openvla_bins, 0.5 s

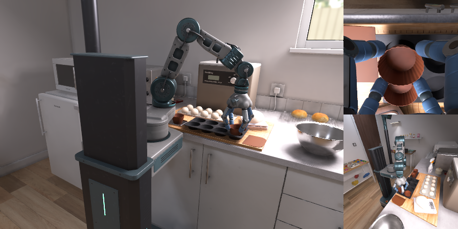R 304 53 1013, -3 95 31, -23 -31 92, 65, tips 0 -41 157, 41 0 158, 0 42 158, -43 0 158. Base. Camera 1281, 2 -95 -31

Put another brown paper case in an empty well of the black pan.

128 137 131 128 128 128 78 128 128 128 128 128 128 128 128 128 128 128 128 128 128 128
